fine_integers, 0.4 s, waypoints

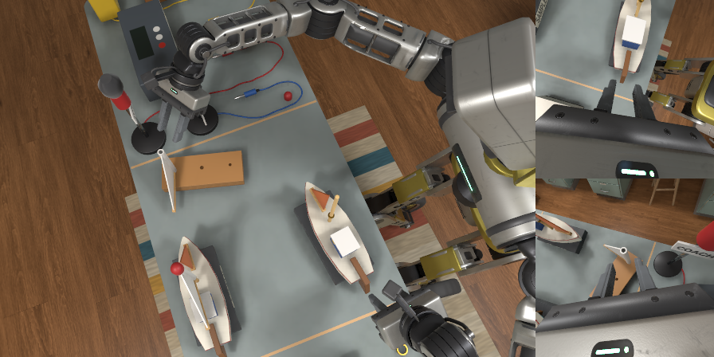R 658 -268 180, 51 39 -77, 60 -80 0, 35. L 324 176 157, 12 -49 -87, -97 -23 -1, 30. Base. Camera 513 203 1034, -4 -34 -94, -97 25 -5
65813,-26774,18035,-26240,-8766,-9482,3480,32430,17561,15723,21655,-17126,5880,3032,0,0,0

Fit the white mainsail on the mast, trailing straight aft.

68636,-24546,13937,-26248,-8761,-9558,3480,32399,17577,15723,21649,-17124,5881,3032,0,-2,0
